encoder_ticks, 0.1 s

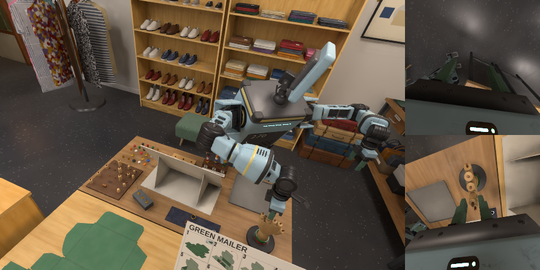R joints 137 39 -111 93 -74 79 -2, 547 -219 998, 3 4 -100, 78 -63 0, 26. L joints 135 80 -98 122 99 -98 -70, 389 392 1014, 1 0 -100, 93 -37 1, 71. Torso joints 417. Base. Camera 881 -675 1703, -75 27 -60, 27 96 10
3605,2496,784,3107,1209,2951,2030,26,3589,2961,933,3439,3172,937,1256,71,417,0,0,2048

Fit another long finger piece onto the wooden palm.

3628,2506,799,3103,1227,2986,2019,26,3589,2961,933,3439,3172,937,1256,71,417,0,0,2048
